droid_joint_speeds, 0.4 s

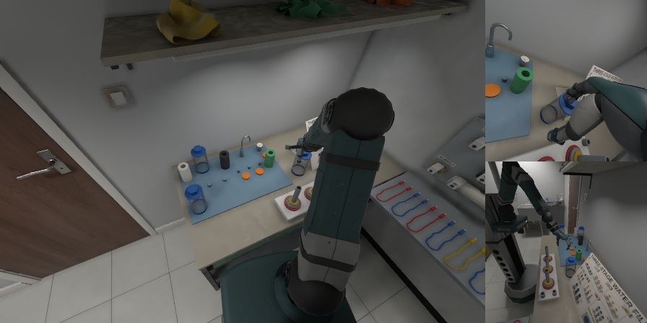R joints 24 32 112 -1 0, 579 -216 222, 0 0 -100, 92 -40 0, 70, tips 15 4 124, 24 89 126, 6 89 125. Torso joints 704. Base. Head -10 49. Camera 17 159 893, 65 -11 -75, -17 -98 0

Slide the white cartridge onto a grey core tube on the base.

[-0.42, 0.01, -0.02, 0.01, -0.01, 0.28, 0.000, 0.000, 0.000, 0.000, 0.000, 0.000, 0.000, 0.000, 0.000, 0.000, 0.000, 0.000, 0.000, 0.00, 0.00]
